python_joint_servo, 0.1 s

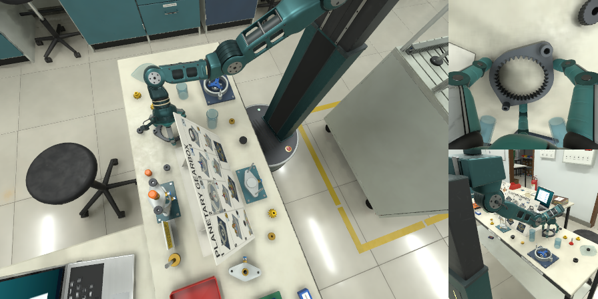R joints 13 49 46 40 -92 95, 630 -53 15, 0 0 -100, -27 -96 0, 115, tips 0 -68 153, 55 32 152, -57 33 152. Torso joints 641. Base. Camera 681 379 787, -24 -29 -93, -86 51 6
arm.servo_j([0.224, 0.853, 0.805, 0.697, -1.601, 1.666])
arm.gripper.move(0.115)
arm.move_thumb(0.000, -0.068, 0.153)
arm.move_index(0.055, 0.032, 0.152)
arm.move_middle(-0.057, 0.033, 0.152)
torso.move(0.641)
base.move(0.000, 0.000, 0.000)

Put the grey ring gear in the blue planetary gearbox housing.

arm.servo_j([0.224, 0.855, 0.798, 0.699, -1.600, 1.663])
arm.gripper.move(0.096)
arm.move_thumb(0.000, -0.052, 0.154)
arm.move_index(0.034, 0.019, 0.151)
arm.move_middle(-0.033, 0.019, 0.151)
